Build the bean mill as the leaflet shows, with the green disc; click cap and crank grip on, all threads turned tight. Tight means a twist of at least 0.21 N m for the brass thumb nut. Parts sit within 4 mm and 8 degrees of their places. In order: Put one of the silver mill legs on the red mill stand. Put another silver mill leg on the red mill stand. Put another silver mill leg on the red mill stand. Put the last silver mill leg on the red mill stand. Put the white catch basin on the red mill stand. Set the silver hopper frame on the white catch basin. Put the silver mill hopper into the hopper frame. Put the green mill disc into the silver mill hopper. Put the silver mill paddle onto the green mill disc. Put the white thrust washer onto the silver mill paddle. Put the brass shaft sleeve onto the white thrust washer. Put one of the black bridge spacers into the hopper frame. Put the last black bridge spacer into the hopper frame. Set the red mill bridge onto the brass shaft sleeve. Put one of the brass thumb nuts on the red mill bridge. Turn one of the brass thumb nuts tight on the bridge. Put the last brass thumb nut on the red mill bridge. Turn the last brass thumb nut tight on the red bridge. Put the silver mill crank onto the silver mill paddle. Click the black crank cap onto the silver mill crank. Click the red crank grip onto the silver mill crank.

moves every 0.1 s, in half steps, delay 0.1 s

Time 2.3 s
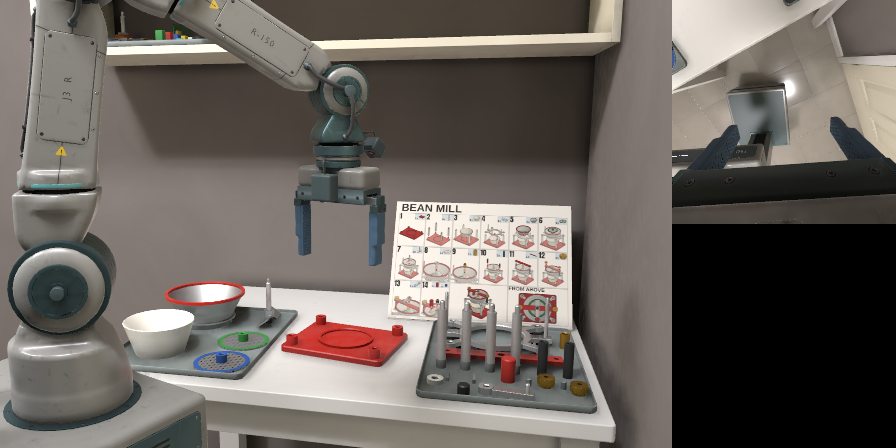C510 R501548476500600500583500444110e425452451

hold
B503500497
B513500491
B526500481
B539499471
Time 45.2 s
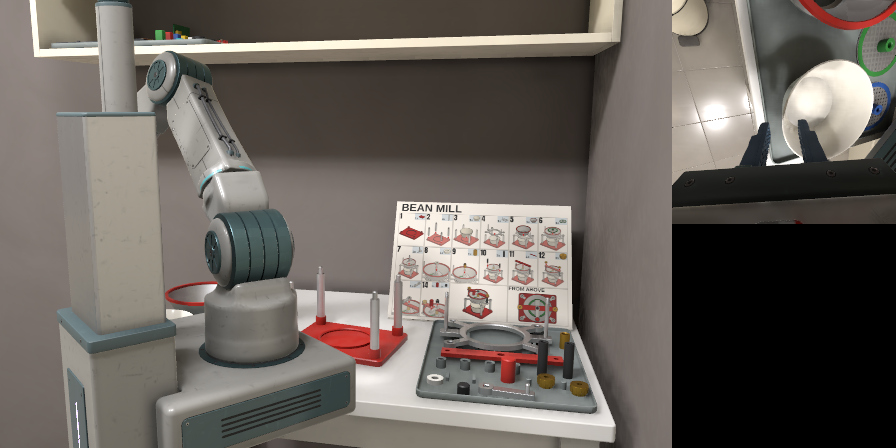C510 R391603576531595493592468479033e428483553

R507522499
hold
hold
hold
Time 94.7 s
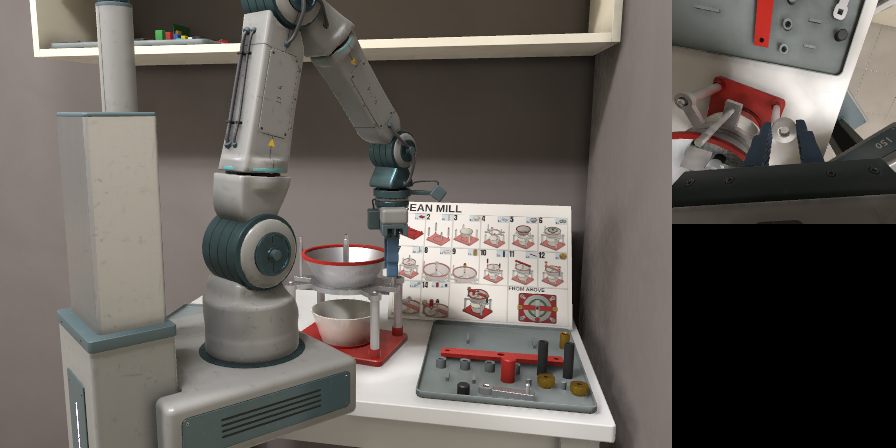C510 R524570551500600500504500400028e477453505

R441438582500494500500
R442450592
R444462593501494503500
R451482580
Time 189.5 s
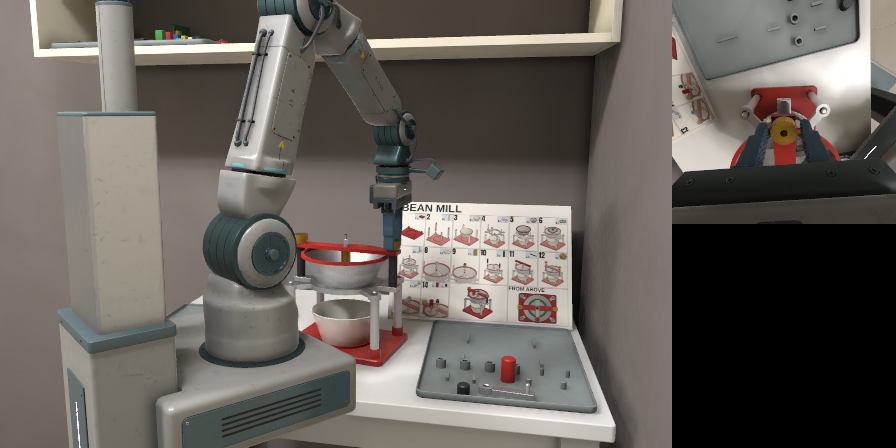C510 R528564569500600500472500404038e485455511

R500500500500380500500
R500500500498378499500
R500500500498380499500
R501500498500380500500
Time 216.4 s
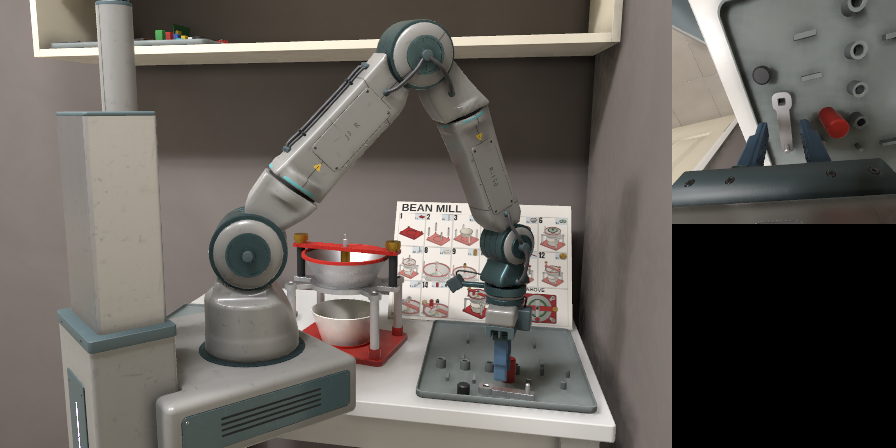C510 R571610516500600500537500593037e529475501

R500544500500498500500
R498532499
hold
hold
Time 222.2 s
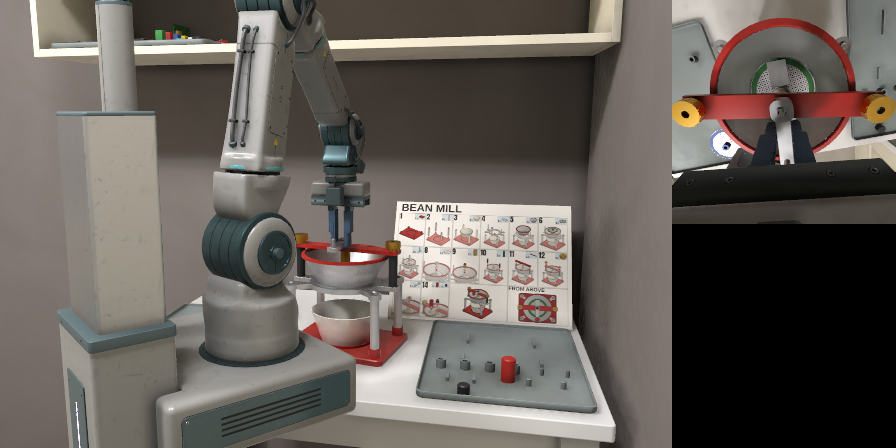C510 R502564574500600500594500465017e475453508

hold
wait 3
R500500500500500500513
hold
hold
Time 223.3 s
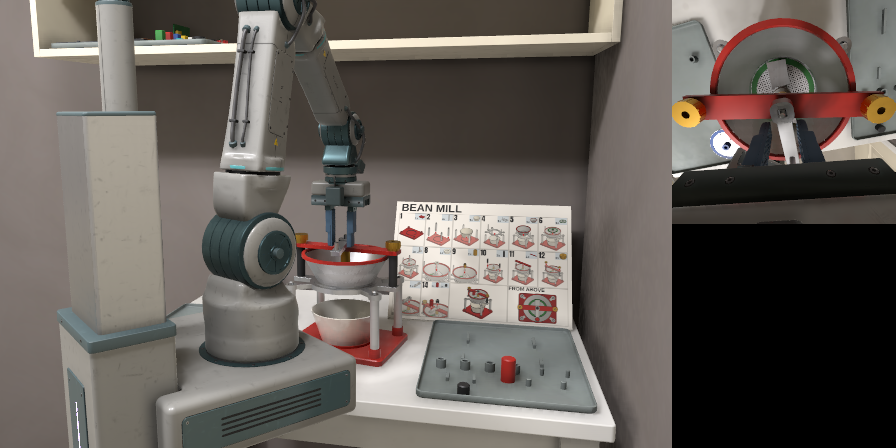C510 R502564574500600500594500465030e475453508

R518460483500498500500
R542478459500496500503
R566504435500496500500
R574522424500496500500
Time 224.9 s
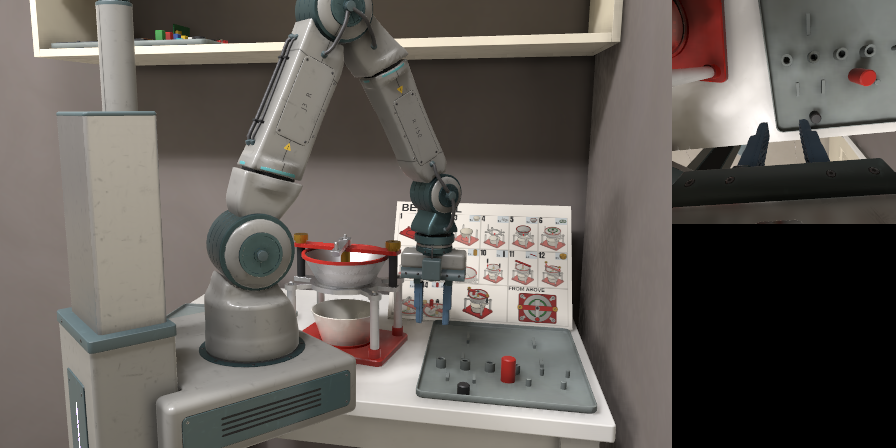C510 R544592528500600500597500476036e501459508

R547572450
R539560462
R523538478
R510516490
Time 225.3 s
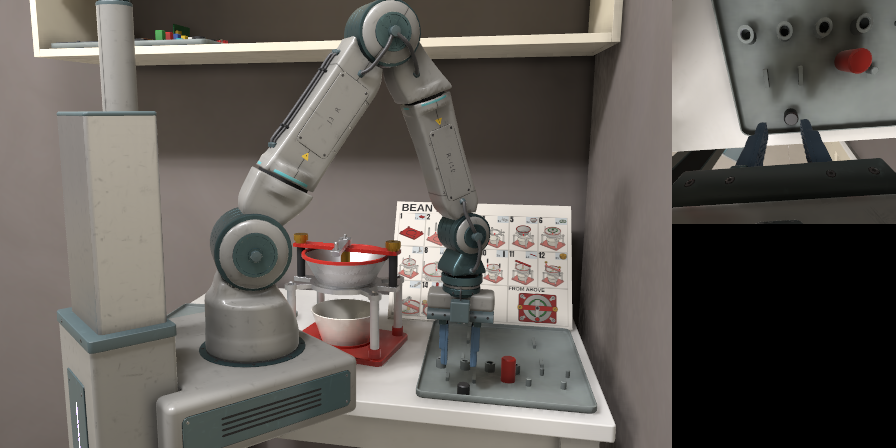C510 R554607518499600500597501478039e518468507

hold
hold
hold
R501518503
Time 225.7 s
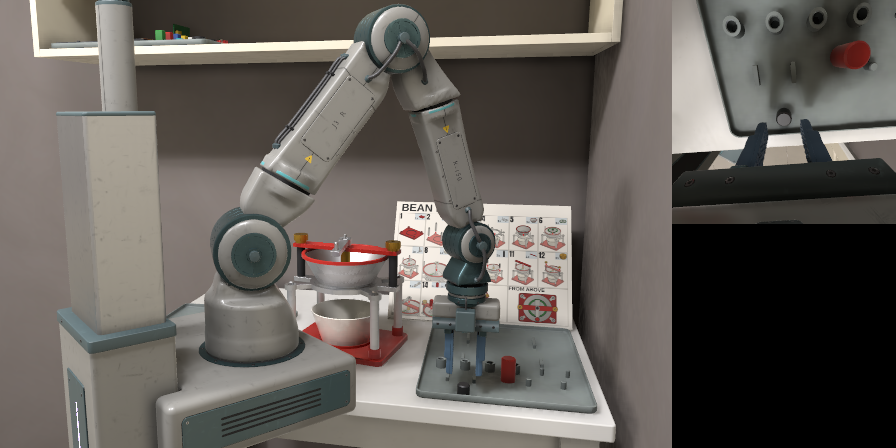C510 R555609517500600500597500478039e520469507

R501536503
R501546503
R501538503
R499524502
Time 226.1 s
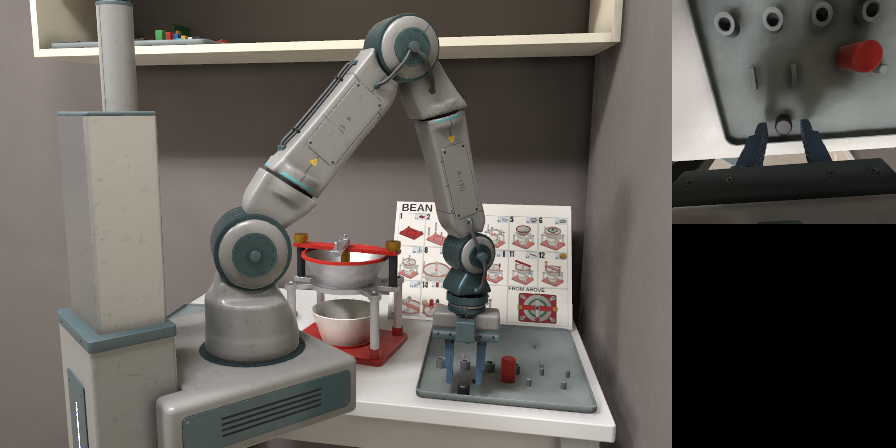C510 R555615517500600500597500478039e525473508

hold
hold
hold
R501498498500500500461
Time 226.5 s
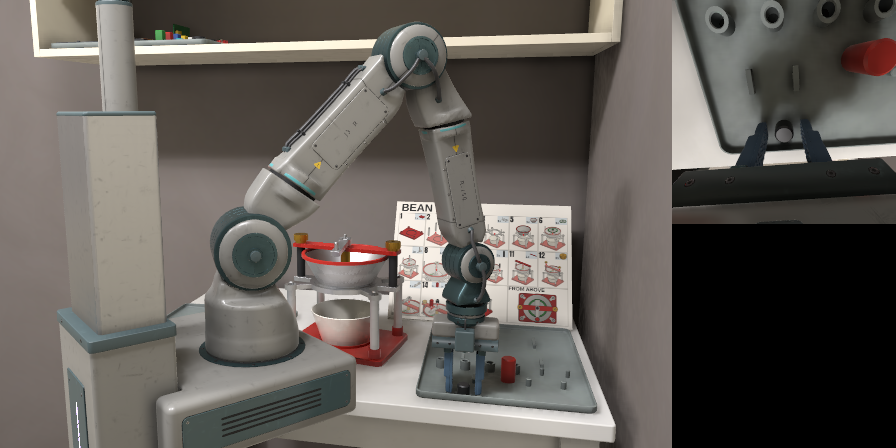C510 R555618518500600500597500478039e527475510

hold
R500500500
hold
hold
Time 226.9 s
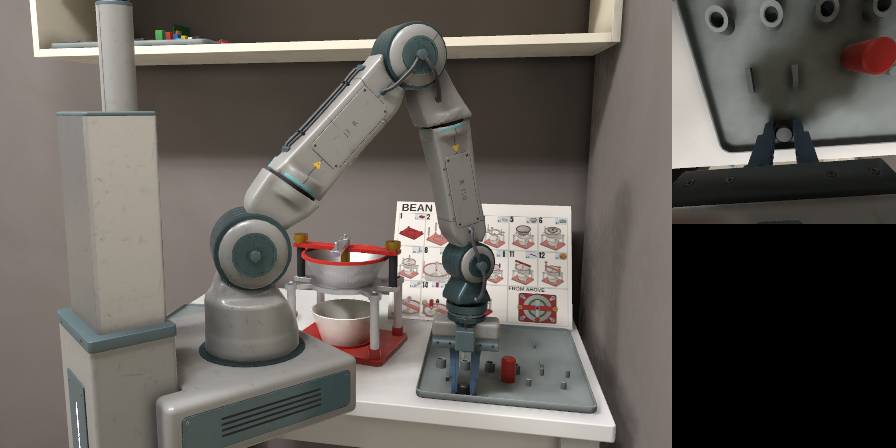C510 R555617517500600500597500478021e527475509

hold
R499476502
R494448506
R479424523500502500500
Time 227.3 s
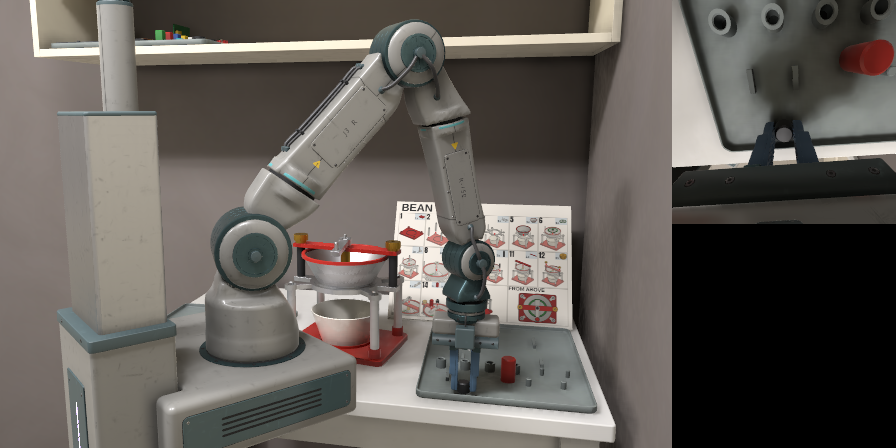C510 R555615518500600500597500478021e526474509

R460416542500504500500
R449412557500504500500
R444412559500504500500
R446412559
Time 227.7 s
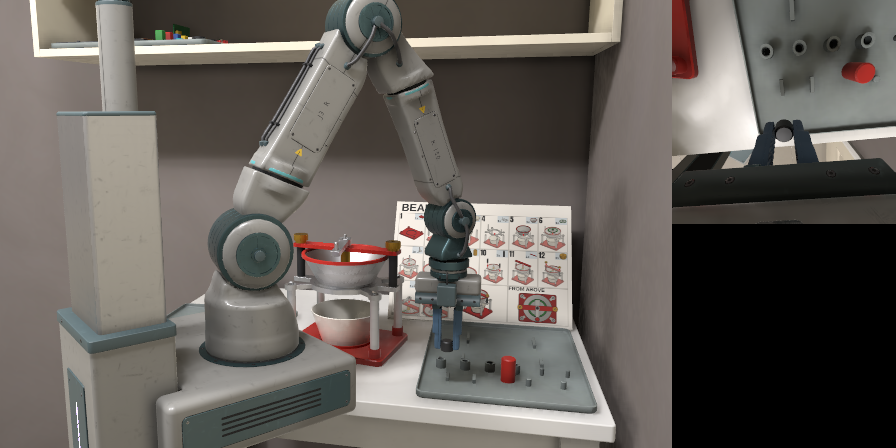C510 R547598526501600500597499475021e510463509

R446414559499504502500
R445414561499504502500
R444418563502504501500
R444422567502504501500
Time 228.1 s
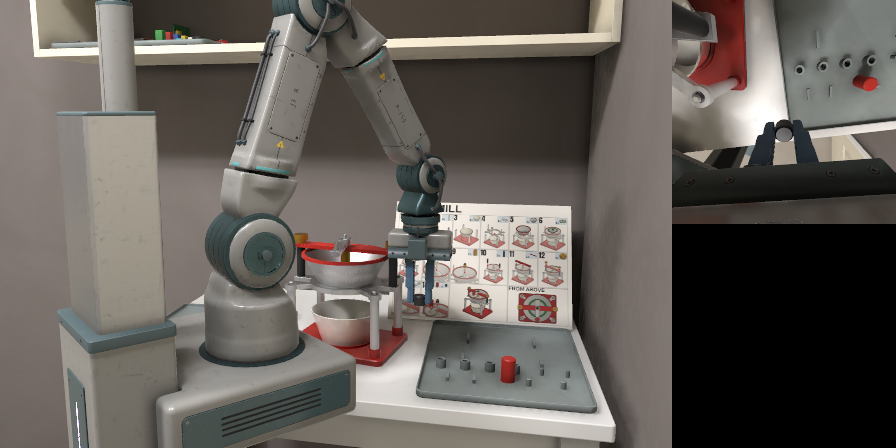C510 R536580538501600499596499473021e490455507

R443430574501504503500
R442438583499504502500
R441444586499504502500
R438448587500504500500
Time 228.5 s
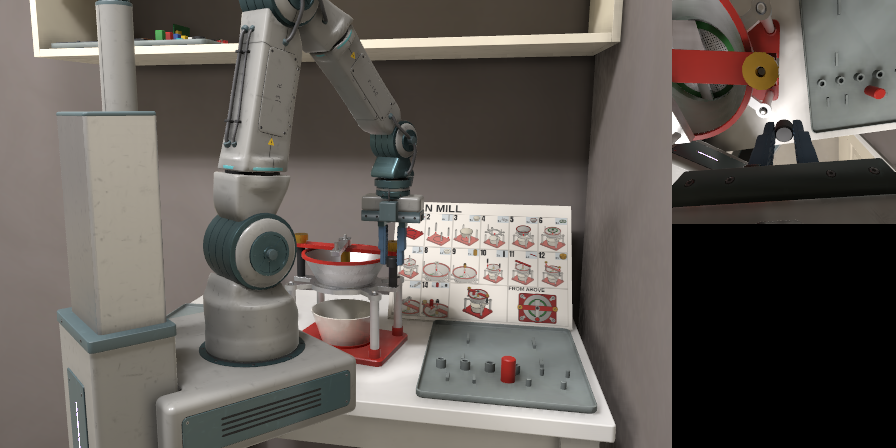C510 R525567554500600500595500470021e478453504

R436450586502504501500
R434452582502504501500
R434456581
R445474570500502500500
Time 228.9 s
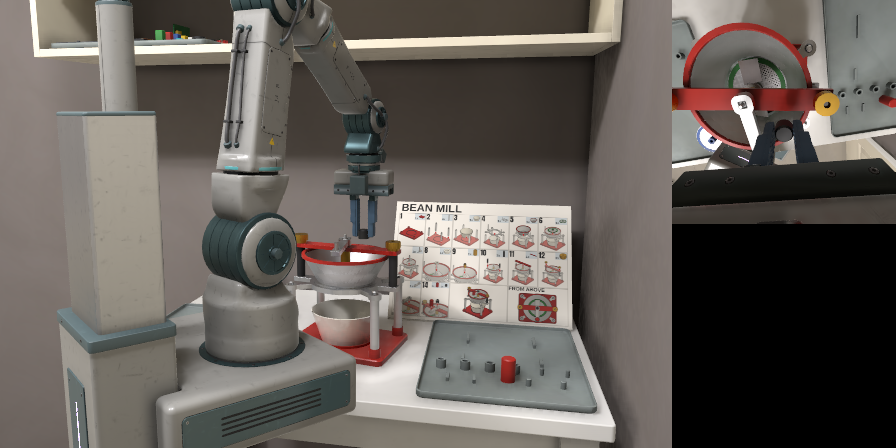C510 R512557571500600500594500467021e474452505

R458494557500502500500
R478504533
hold
hold
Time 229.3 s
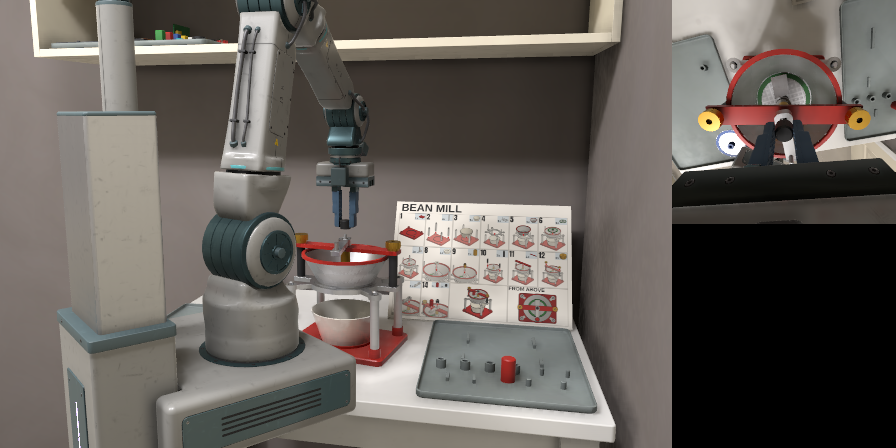C510 R505555581500600499594499466021e476453509

R501500498
hold
R500500500
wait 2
R500502500
R500508500
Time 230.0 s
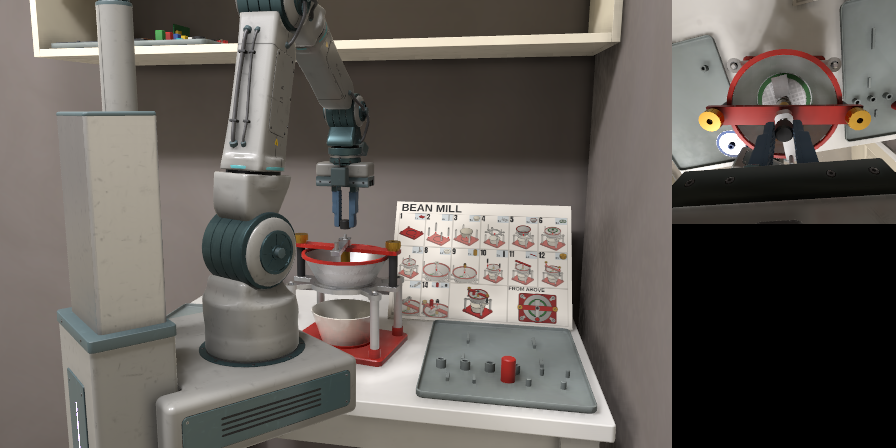C510 R505555581500600500594500466021e476453509

R501512498
R501512498
R499512497
R499512497
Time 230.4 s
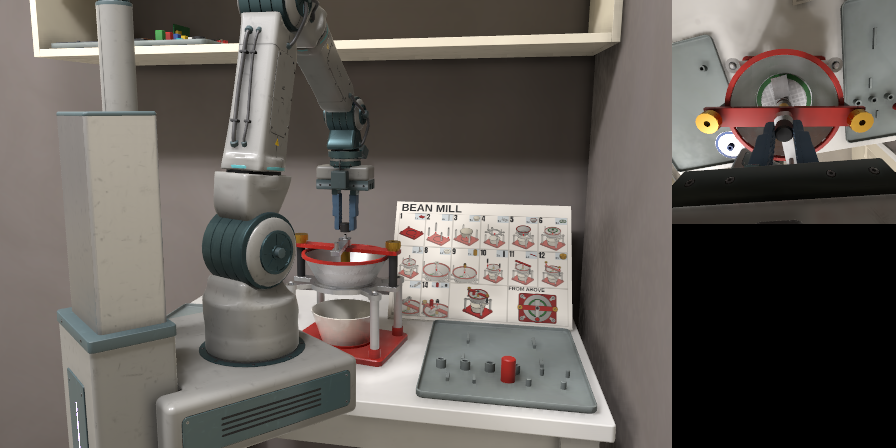C510 R505557580500600500594500466021e476453510

R501512498
R500512500
R500512500
R500510500
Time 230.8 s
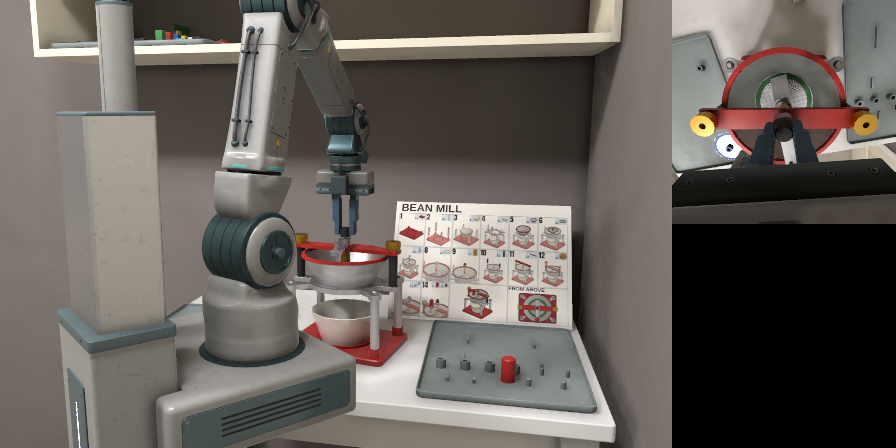C510 R505559580500600500594500466021e477454511

R500506500
R500500500
hold
hold
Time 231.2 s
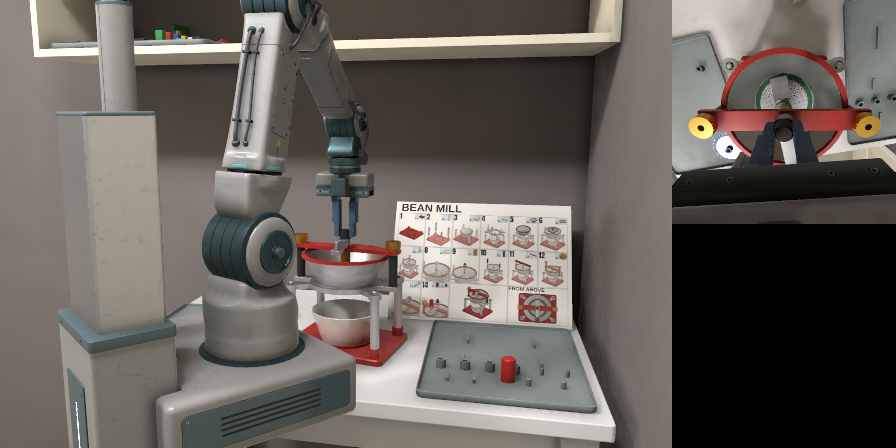C510 R505560580500600500594500466021e477454511

hold
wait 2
R501502498
R501506498
R501512498
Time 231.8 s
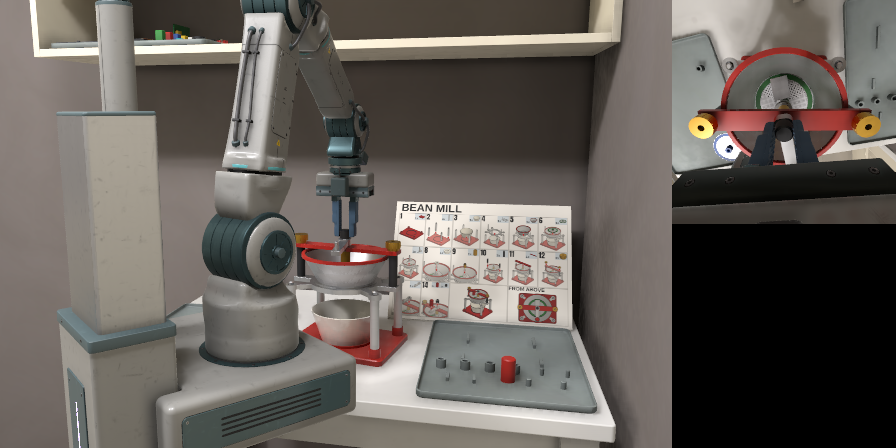C510 R505560580500600500594500466021e477454511

R500516500
R500500500500500500500
hold
R500500500500500500500
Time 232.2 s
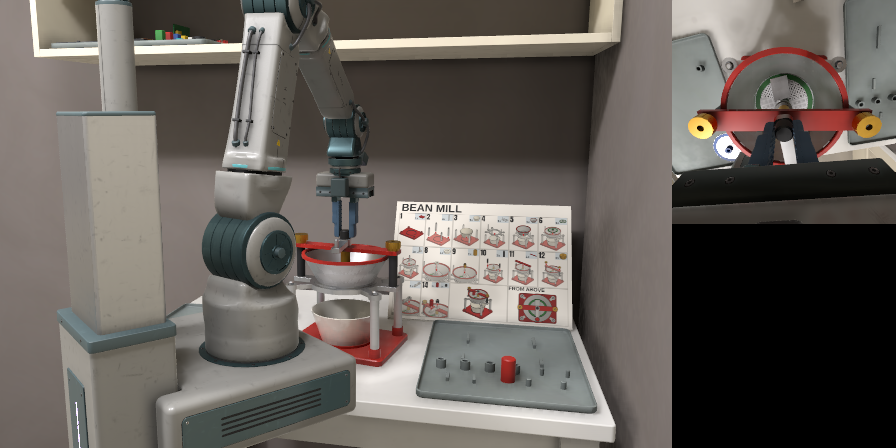C510 R505560580500600500594500466021e477454511

hold
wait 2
R501498498
R501494498499500502500
R500490500499498502500
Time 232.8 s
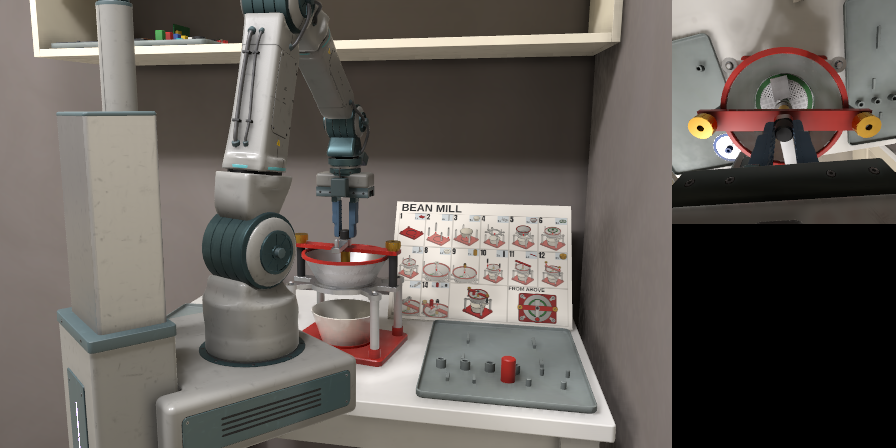C510 R505560580500600500594500466021e477454511

R500492500500488500500
R500494500500470500500
R500494500500438500500
R500494500500412500500
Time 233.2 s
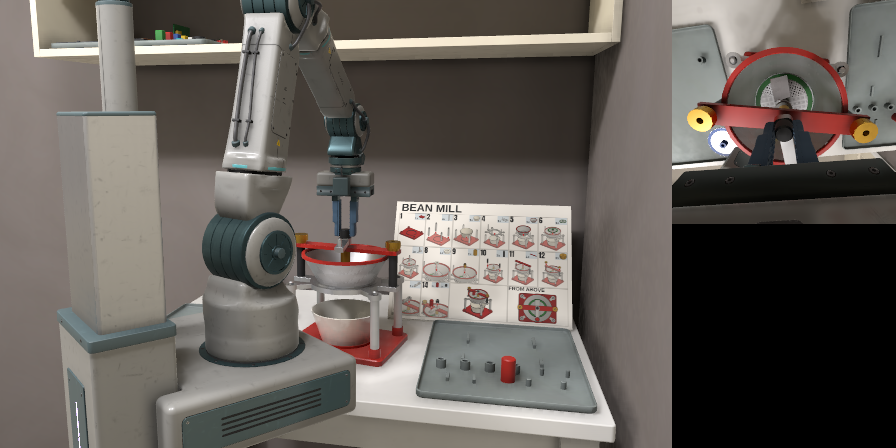C510 R505560580500600500597500475021e477454511

R501496498500396500500
R501496498500392500500
R501496498500392500500
R500498500500394500500
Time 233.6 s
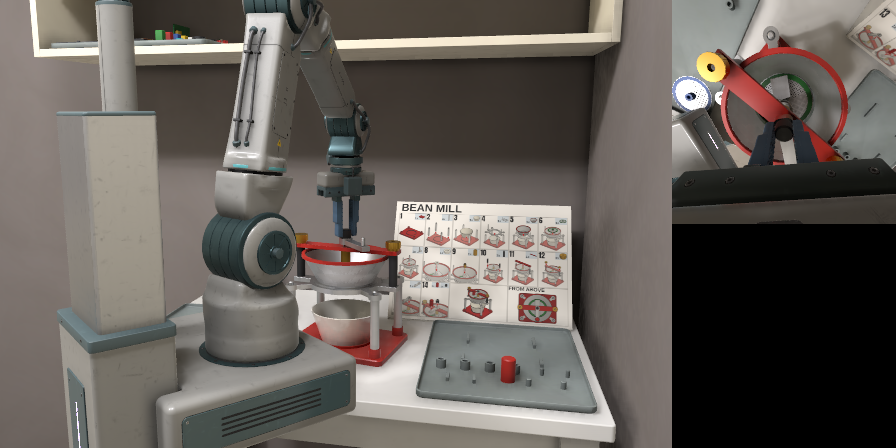C510 R505560580500600500588500548021e478454511

R498498499500406500500
R499500497500422500500
R501502498500454500500
R501500498500480500500
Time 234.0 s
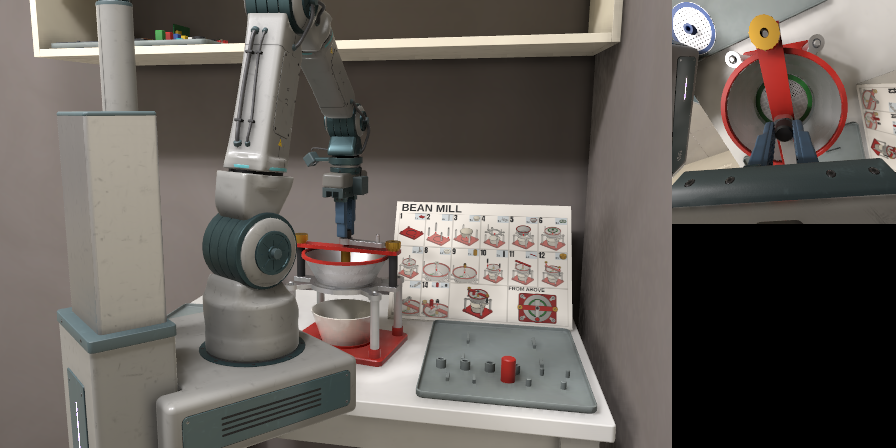C510 R505560580500600500545500589021e478454511

R500500500
hold
hold
R500500500500502500511
hold
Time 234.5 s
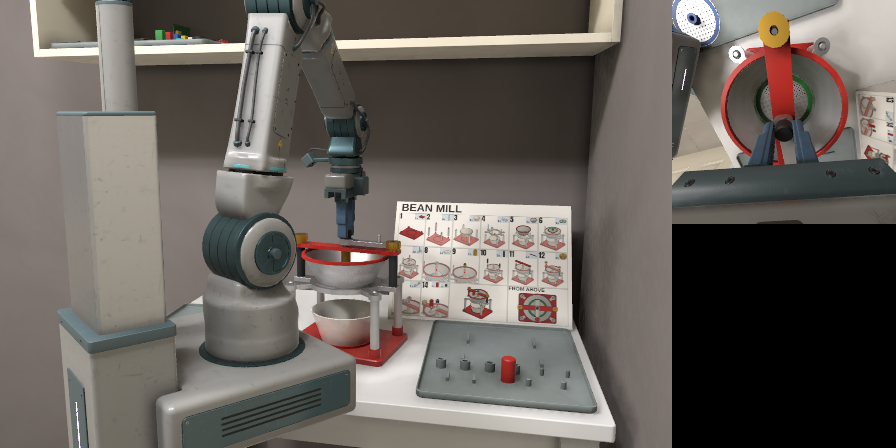C510 R505560580500600500541500591021e479454511

hold
hold
R501486498
R504462497
R526456482501506498500
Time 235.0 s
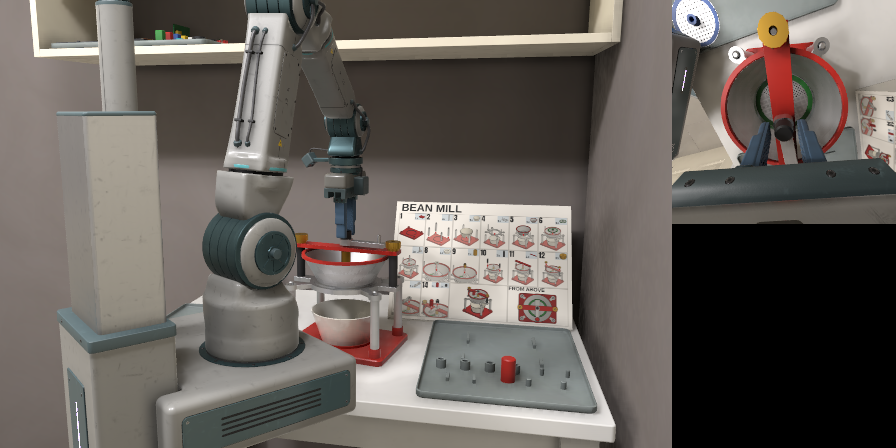C510 R505559580500600500542501591032e478454510

R562474460500514500500
R593496441500522500503
R603506435500524500500
R601516434500524500500
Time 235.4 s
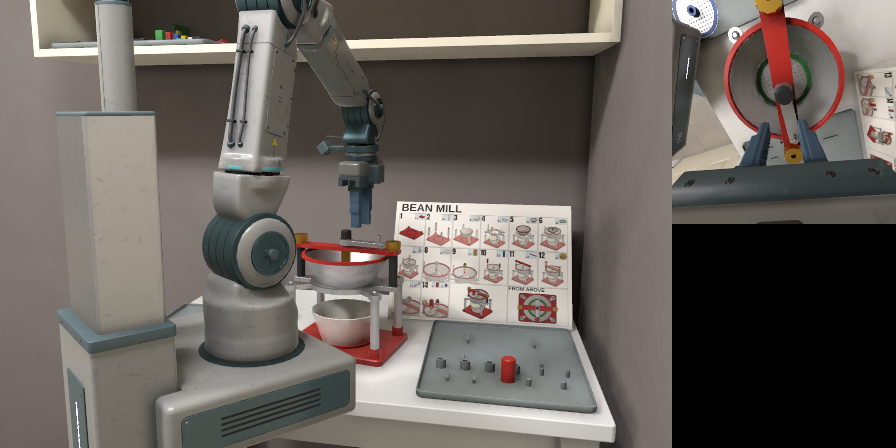C510 R515554573500600500549500587035e477453506

R600528435500526500500
R598546439500526500500
R592558442500524500500
R585568446498524499504
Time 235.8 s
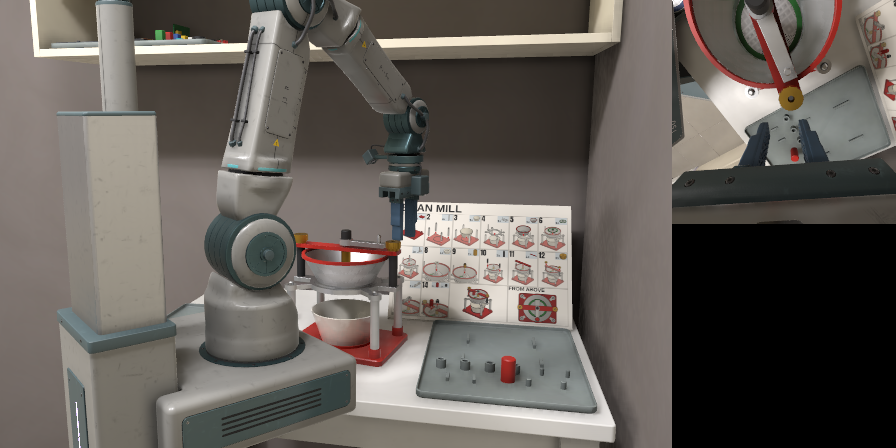C510 R535559560500600500564500577035e483454506

R585572448499524497500
R582576448499524497500
R578578447501526498500
R577580448500526500500
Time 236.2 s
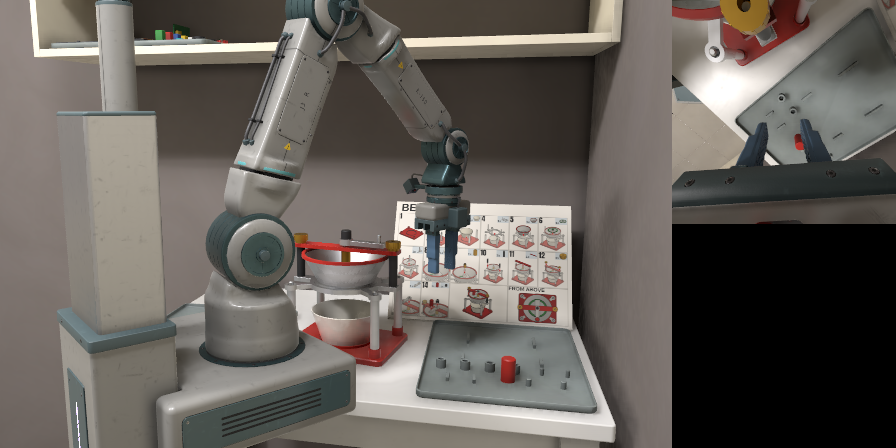C510 R552573549500600500576500566039e497458510

R577580448500524500500
R575580449500522500503
R573582448501520498500
R564578452501514498500
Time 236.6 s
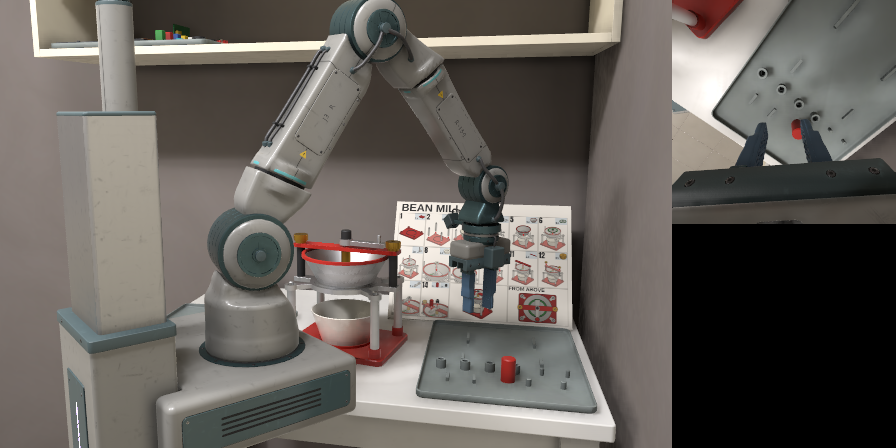C510 R567590539499600500585501552042e514466512

R552568462499508497500
R535546478
R515522490
R504506497500500500500
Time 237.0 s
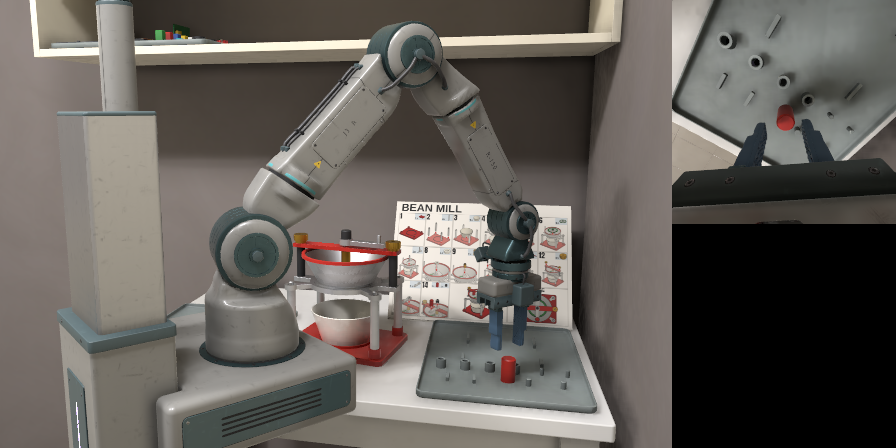C510 R578603531500600500589500546042e526475512

hold
hold
hold
R498498499
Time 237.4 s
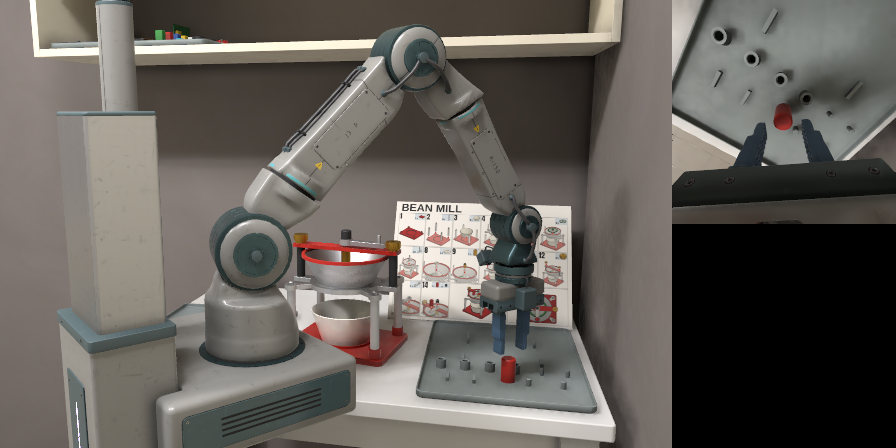C510 R578604531500600500589500546042e527476512

R498502499
R498520499
R500542500
R500552500500502500500
R500546500
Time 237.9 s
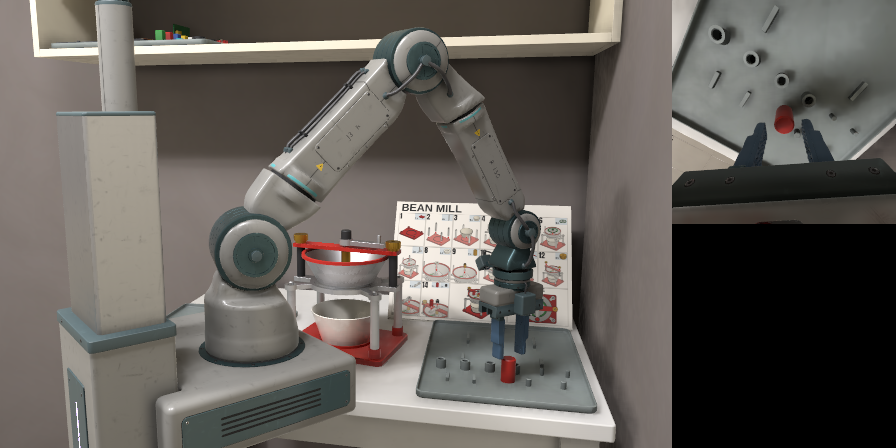C510 R578608531500600500589500546042e529478512

R500528500
hold
R500500500
hold
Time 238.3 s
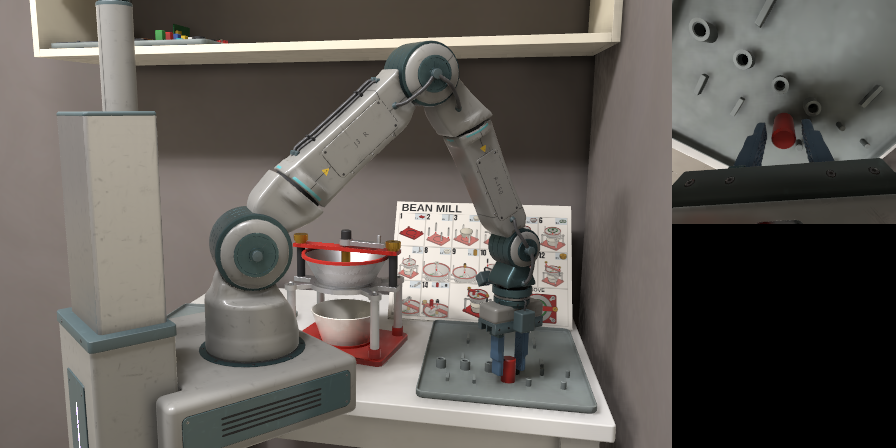C510 R578614531500600500589500545042e533482514

hold
R500500500500500500460
R500500500500500500460
R500500500500500500467
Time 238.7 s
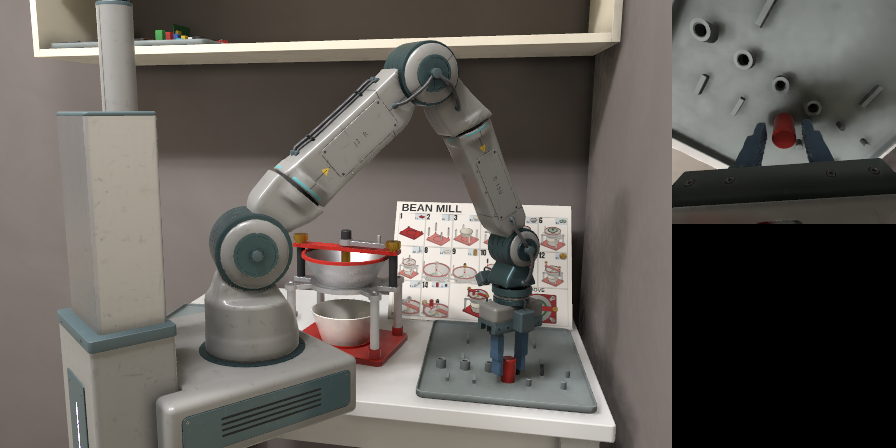C510 R578614531500600500589500545033e532481514

hold
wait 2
R499476502
R495450504
R478422516
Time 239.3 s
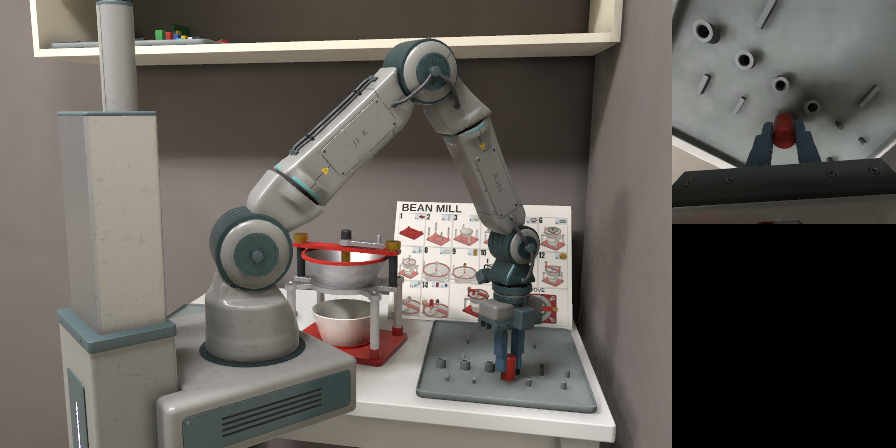C510 R578611531500600500589500545024e532481514

R458412528
R445406539
R438408544
R438410544
